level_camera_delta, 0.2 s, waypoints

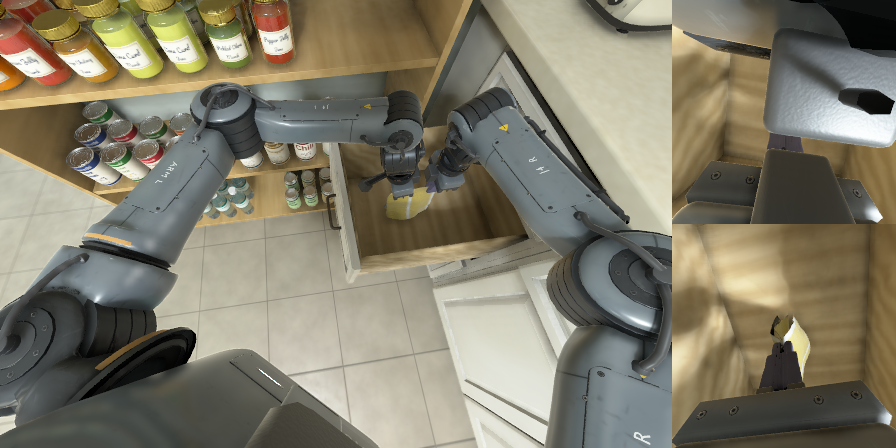R 277 566 333, 6 99 10, 14 9 -99, 3. L 185 572 320, 27 96 11, 12 8 -99, 3. Base. Head 31 69. Camera 1178, 0 93 36, 100 0 0

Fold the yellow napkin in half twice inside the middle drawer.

R500500500500500500497 L500500500500500500497 B500500500
